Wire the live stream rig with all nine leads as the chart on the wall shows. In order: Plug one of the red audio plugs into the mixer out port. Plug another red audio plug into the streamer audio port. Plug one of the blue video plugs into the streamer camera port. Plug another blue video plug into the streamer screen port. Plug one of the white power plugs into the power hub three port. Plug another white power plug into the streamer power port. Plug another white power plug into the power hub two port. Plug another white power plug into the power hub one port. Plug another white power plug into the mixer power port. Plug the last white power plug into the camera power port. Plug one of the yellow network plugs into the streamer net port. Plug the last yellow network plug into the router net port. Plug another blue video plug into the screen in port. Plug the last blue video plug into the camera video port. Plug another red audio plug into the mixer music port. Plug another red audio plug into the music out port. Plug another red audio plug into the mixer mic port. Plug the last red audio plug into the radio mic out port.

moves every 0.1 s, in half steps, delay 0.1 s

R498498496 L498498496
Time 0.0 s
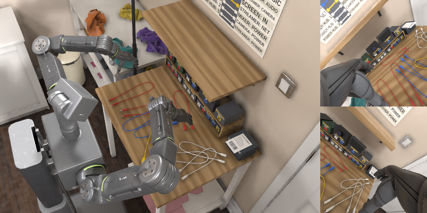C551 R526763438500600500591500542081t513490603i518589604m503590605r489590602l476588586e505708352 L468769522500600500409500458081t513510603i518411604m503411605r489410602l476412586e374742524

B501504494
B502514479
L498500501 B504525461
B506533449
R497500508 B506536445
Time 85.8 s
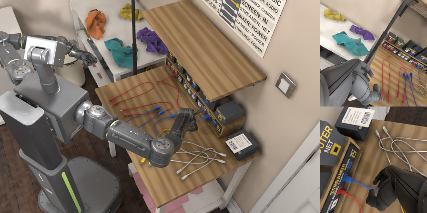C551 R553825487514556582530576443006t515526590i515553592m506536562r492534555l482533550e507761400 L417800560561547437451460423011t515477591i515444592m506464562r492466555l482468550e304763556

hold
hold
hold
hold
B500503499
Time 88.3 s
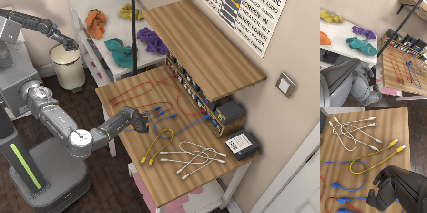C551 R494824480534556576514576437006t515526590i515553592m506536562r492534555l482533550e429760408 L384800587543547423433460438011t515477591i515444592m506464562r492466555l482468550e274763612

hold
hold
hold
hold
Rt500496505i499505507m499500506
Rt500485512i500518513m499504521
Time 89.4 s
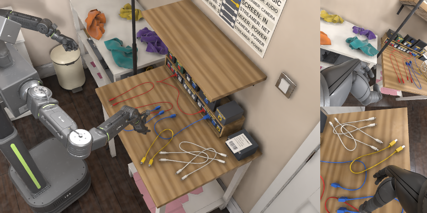C551 R494824481534556576514576437077t513493604i518584606m504581606r492534555l482533550e428760408 L383800587543547423433460438011t515477591i515444592m506464562r492466555l482468550e274763612

hold
hold
hold
R508492509496498500500t500507501i500498501m500498500
R522484521490496498500t500512501i500492501m500492500
R547472543478492494500t500516501i500488501m500488500
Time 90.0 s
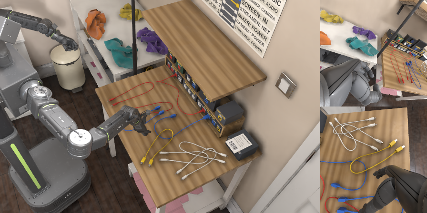C551 R495823481533557575514576436081t513493604i520588605m505588605r492534555l482533550e430761409 L383800587543547423433460438011t515477591i515444592m506464562r492466555l482468550e274763612

R568464562467490490500t500513500i500488500m500488500
R584458583455486487500t500513500i500489500m500488500
R589456599447482484500t500514500i500489500m500488500
R580464609439480481500t500509500i500488500m500488500e584522658
R565476616433478477500t500506500i500489500m500488500e573488669
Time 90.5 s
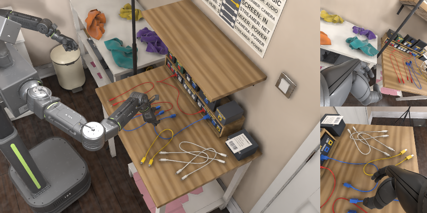C551 R509817494531572562526557422041t512515604i520569606m505569605r492534555l482533550e444767430 L384800587543547423433460438011t515477591i515444592m506464562r492466555l482468550e274763612

R540492613429478472500t500503500i500495500m500495500e561454670
R516506607428476466500t500503500i500494500m500494500e542434667 Le501500502
R489522594429476463500t500503500e524428660
R467540580433476461500m500497499e509434662
R455558561442480466500t500501500m500498500e497454649
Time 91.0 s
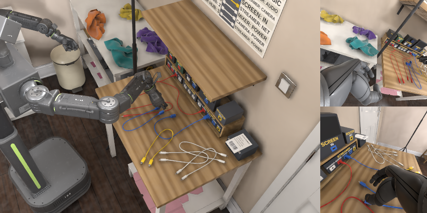C551 R514820515538587531546511412025t513520604i520558606m505558606r492534555l482533550e453757461 L383800587543547423433460438011t515477591i515444592m506464562r492466555l482468550e274763612

R451568543452484471500m500499500e490482633
R461574526468490481500e488508599
R473572514482494488500e490526568
R485560505491496495500
R492544501
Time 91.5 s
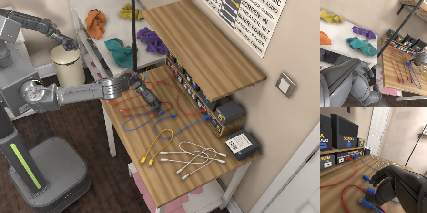C551 R507833522550586512553480417024t513521605i520557606m505557605r492534555l482533550e451757480 L383800587543547423433460438011t515477591i515444592m506464562r492466555l482468550e274763612

R496526500
hold
hold
R499500498
hold
